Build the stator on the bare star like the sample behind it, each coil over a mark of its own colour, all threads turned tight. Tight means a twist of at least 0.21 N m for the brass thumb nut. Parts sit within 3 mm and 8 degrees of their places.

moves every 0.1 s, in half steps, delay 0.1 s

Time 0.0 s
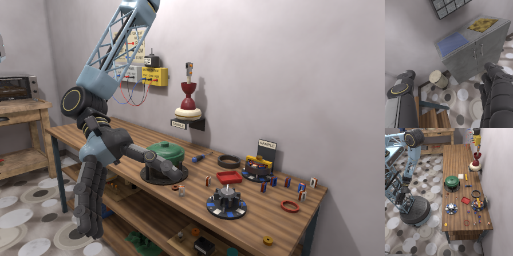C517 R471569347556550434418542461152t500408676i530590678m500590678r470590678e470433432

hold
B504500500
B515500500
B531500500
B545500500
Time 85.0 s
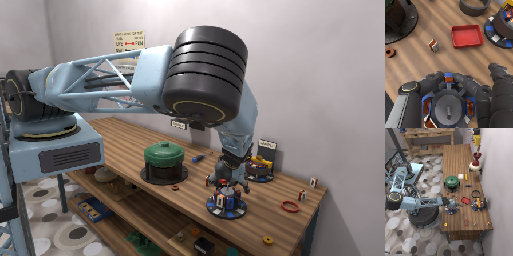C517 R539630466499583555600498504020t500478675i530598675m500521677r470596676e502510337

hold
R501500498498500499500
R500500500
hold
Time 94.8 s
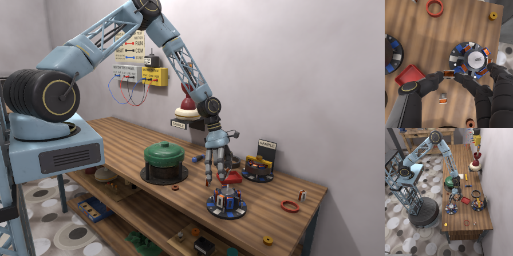C517 R538617477530592476442498419020t500477675i530595676m500520678r470595676e448461497

R438546447488512485500
R458542462489508488500
R478532478
R492518491496502499500
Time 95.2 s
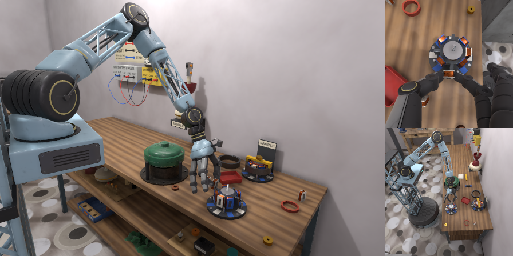C517 R525626466536587467435499424020t500477675i530595676m500520678r470595676e436472509

hold
hold
hold
hold
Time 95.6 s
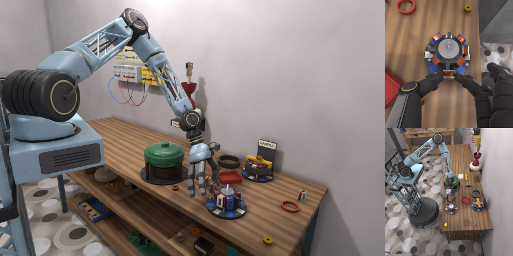C517 R524628465537587466434498425020t500477675i530595676m500520678r470595676e435475512

hold
hold
R502500501501504498500
R506500502501506496500
R506500500
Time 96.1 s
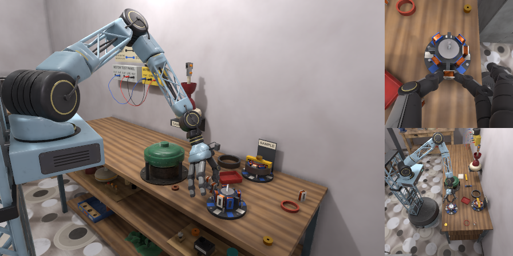C517 R525628465537586465433499426020t500477675i530595676m500520678r470595676e434475512

R508498496
R506498494
R504500495
R501506498498500499500e494516511
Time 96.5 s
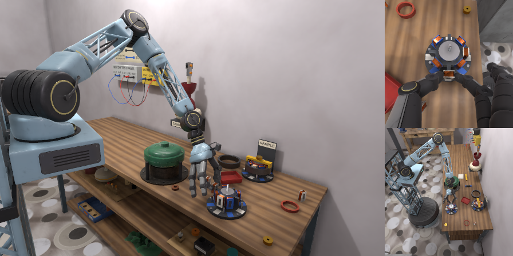C517 R526628465537586465432500427020t500477675i530595676m500520678r470595676e435476512

R501512498497500497500e482530521
R500510500494500492500e464550532
R501506498491500489500e441562541
R503502499486500485500
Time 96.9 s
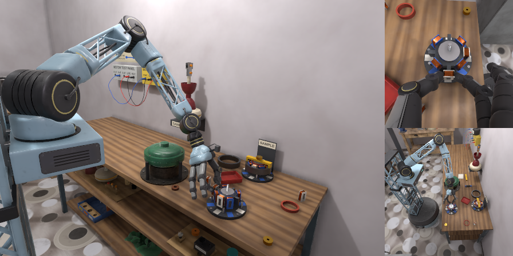C517 R526630464540584463432500427020t500477675i530595676m500520678r470595676e432481516

R503502499486500485500
R503500499489500488500e440566532
Re470534515
Rt500514495m500478491
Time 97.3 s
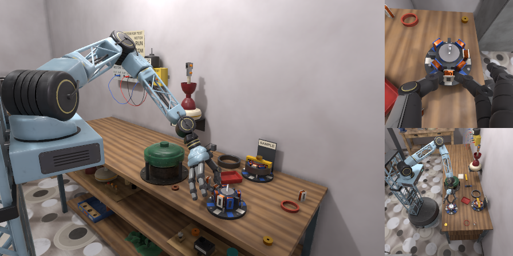C517 R526630464546578457432500427020t500477675i530595676m500520678r470595676e418495524

hold
hold
R501500498500500500500t500507498m500488496
Rt500499500m500499500
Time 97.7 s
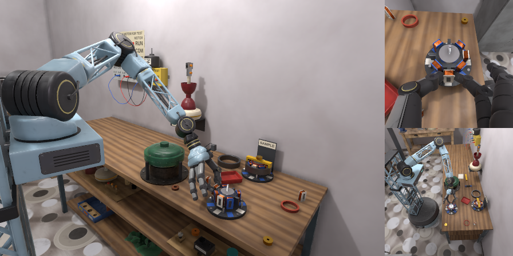C517 R527630464547577457432500427020t500477675i530595676m500520678r470595676e416496524

Rm500501500
Rt500499500
Rt500499500m500500499
Rt500498500i500502499m500500499r500502499
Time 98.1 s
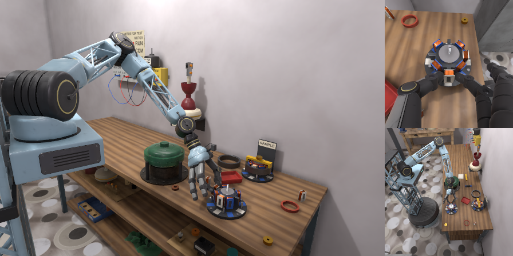C517 R527630464547577457432500427024t500476675i530595676m500523678r470595676e417496524

Rt500494500i500504498m500504499r500504498
R500498500t500495500i500511495m500502500r500511495
R499494502500498500500t500491501i500512494m500504501r500512494
R496490505500494500500t500497502i500525483m500500501r500525483
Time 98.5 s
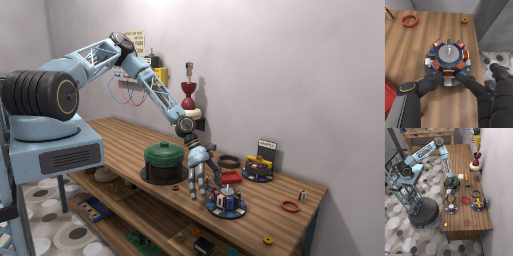C517 R526630464546577457432500427027t500475675i530600674m500525677r470600674e417496524

R490494509t500500501i500519486m500497499r500519486
R485502514t500508498i500509494m500488496r500508494
R484512516t500517494i500496504m500476491r500495504
R487518513t500501500i500503498m500501501r500503497
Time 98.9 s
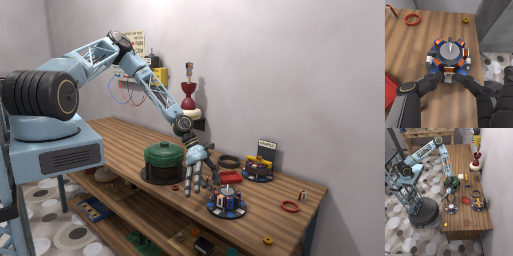C517 R524629466548577458434500425020t500476675i530622660m500519676r470621660e414495524

R494514506t500499501m500504503r500505496
R497506501t500506499i500502498m500493499r500501500
Rt500498502i500502498m500503502r500502498
Rt500500501i500501499m500500501r500500499
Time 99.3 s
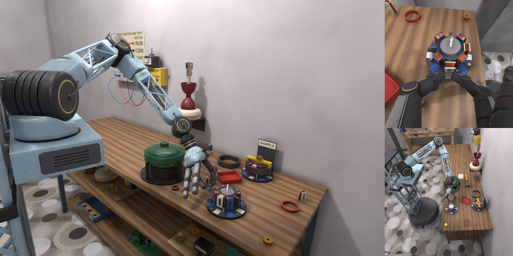C517 R523631468548577458434500425007t500482674i530622659m500512675r470622659e412497525

Rt500498502i500502498m500507503r500503497
hold
R506500494r500501499
R512500489
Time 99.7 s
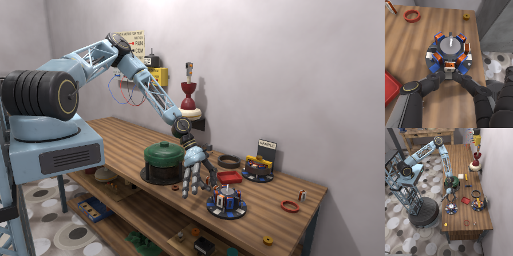C517 R523631467548577458434500425015t500480676i530624657m500518678r470625656e412497525

R517500487
R515500488
R512498489
R507500492
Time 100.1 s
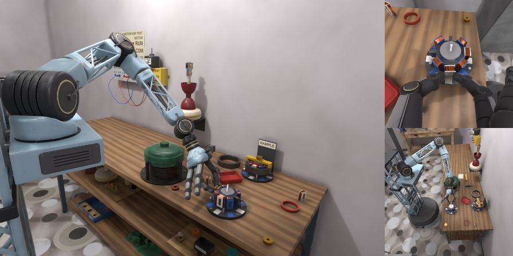C517 R526631465548577458434500425016t500480676i530624657m500519678r470624657e416497524

R504500495
hold
hold
R495484509502498501500
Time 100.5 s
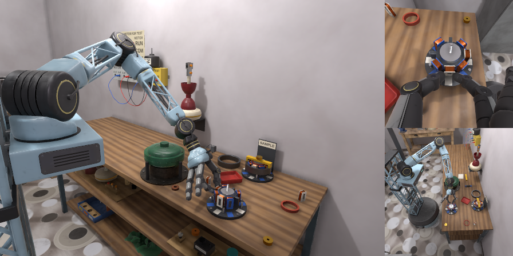C517 R527631464548577458434500425016t500480676i530624657m500518678r470624657e418496524

R489470526503496503500
R485464556509488511500
R487474582512480519500t500498500m500502500
R490490596516476522500t500494500m500505500
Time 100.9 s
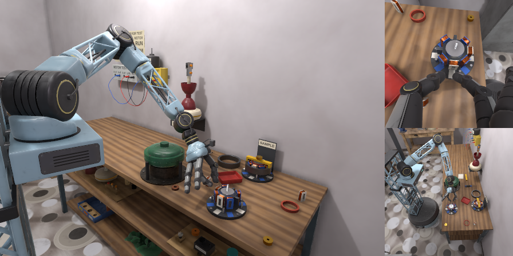C517 R524626472546581463438500421016t500480676i530624657m500519678r470624657e416489522

R491508594516476522500t500491500m500508500
R492514578512480519500t500491500m500509500
R496514554510486514500
R497510528506492508500
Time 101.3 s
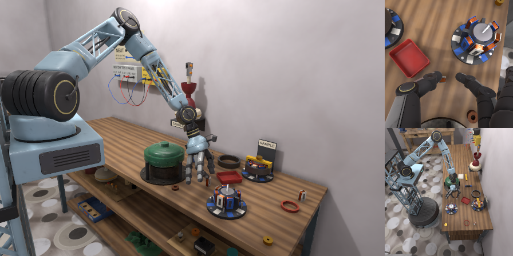C517 R523627489539589477451499413033t500471676i530624657m500527678r470624657e425474514

Rt500498500
hold
R501500498502500501500
hold
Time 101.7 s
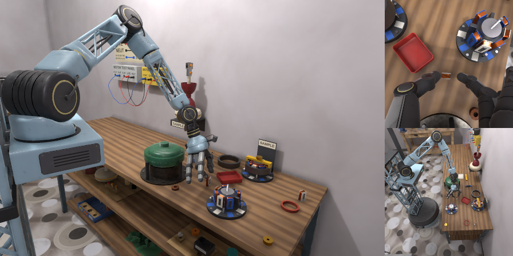C517 R522628492537590479453499412037t500469676i530624657m500529678r470624657e428472512

hold
hold
hold
hold
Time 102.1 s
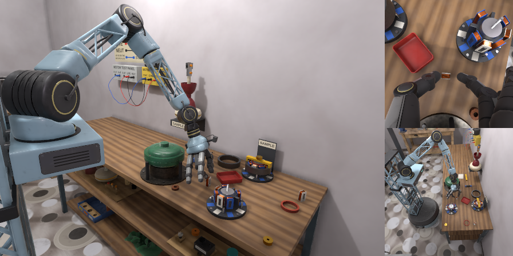C517 R522628492537591480453500412038t500468676i530624657m500529678r470624657e429471511

R501500498
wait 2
R506508502500498500500
R511518506500496500500
R511532506
R505536504t500502500m500498500
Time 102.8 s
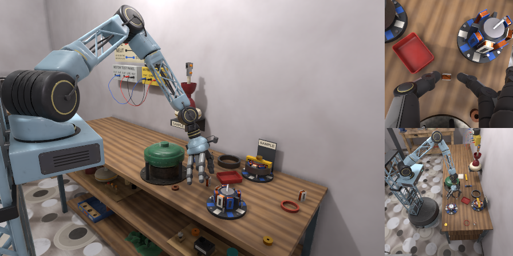C517 R523630492537591480454500411038t500468676i530624657m500529678r470624657e431472511

R500530500t500505500m500495500
R501518498t500505500m500495500
R501508498t500505500m500495500
Rt500505500m500495500
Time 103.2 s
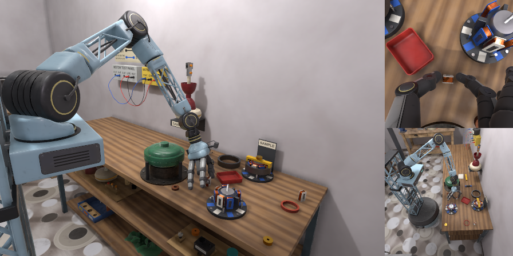C517 R524636493538591480454500411030t500472676i530624657m500526678r470624657e434477513

Rt500505500m500495500
R500500500t500507498i500498502m500490497r500499502
Rt500514495i500493506m500478491r500496504
R501498498t500519492i500493506m500471486r500493506
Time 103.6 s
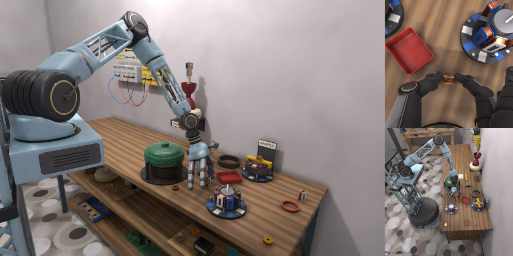C517 R524636493538591481454500411022t500476676i530624657m500522678r470625657e434477513

R506488494500504500500t500516493i500492506m500475489r500493506
R515472486499510497500t500516494i500492506r500492506
R533456473496516492500i500492506m500476490r500492506
R546442459494520487500i500492505m500475490r500492506
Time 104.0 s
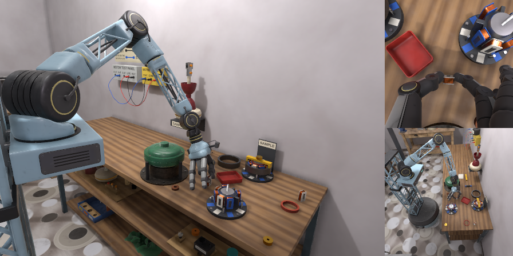C517 R525635492537591480453500412020t500477675i530616664m500520677r470618663e433476513

R554436449493518485500i500492505r500492505
R554436442492516487500i500492505r500492505
R554440440493516489500i500492505r500493504
R557448439494516494500i500493504m500476490r500493504
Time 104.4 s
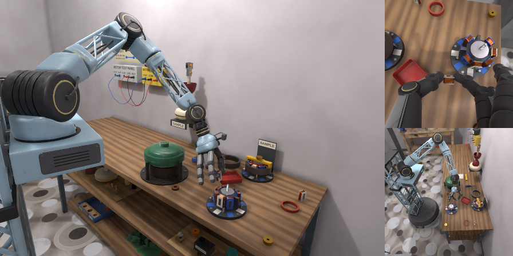C517 R535621482542586471441501419020t500477675i530605671m500520678r470606671e428478515

R563462435494514498500t500515495i500496502
R565478427497512501500r500496502e569500479
R565492421498508499500e580494470
R560502417499504497500i500498500r500497501e581494467
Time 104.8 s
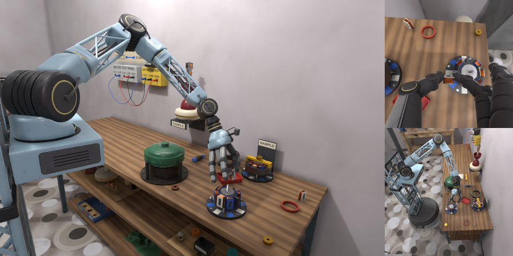C517 R547613468540584464433500426020t500477675i530598675m500520678r470600674e435479514

R543518418499500496500m500477491
R528534419t500514495i500497501r500497501
R499550422501496498500m500478491
R477558431499496502500
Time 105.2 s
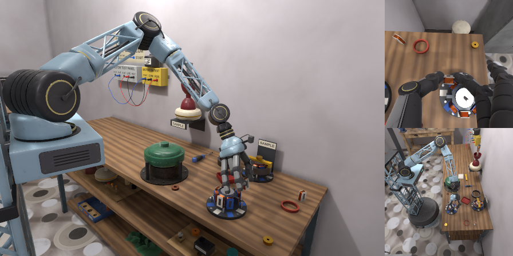C517 R557616451541583463432501427020t500477675i530596675m500521678r470596676e451478506

R469552454499496504500r500499500
R477540475499498504500t500513495
R487522489
R493508496499500502500
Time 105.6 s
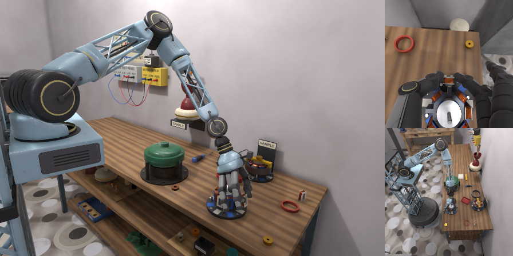C517 R553627441541584463434499425020t500477675i530595676m500521678r470594676e462478500

R498500499
hold
hold
hold
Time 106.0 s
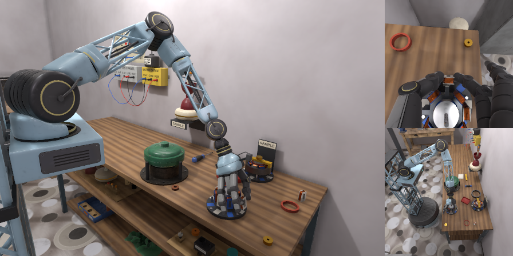C517 R552628440540584463434498425020t500477675i530595676m500521678r470594676e462479500

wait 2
R496500505501496498500
R493498508501492498500
R490498509501494498500
R492498506
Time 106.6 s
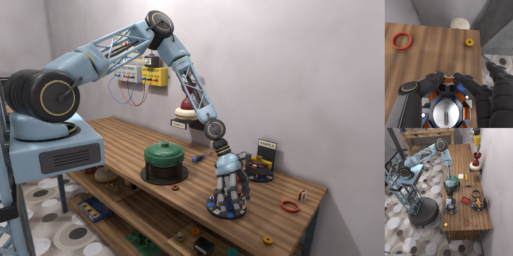C517 R552628441542584464436499423020t500477675i530595676m500521678r470594676e462478499

R494500504
R497502503
R497506503
R497510503503500503500
